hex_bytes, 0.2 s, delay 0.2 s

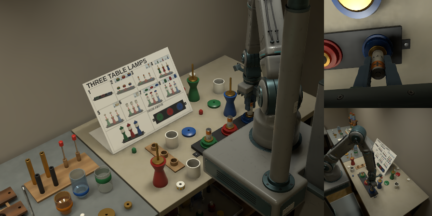R 283 1034 1449, 0 100 0, 79 0 61, 20. Base. Camera 1899, -4 57 82, 100 7 0

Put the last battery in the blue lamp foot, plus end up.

7FE800866800800800E86800800800
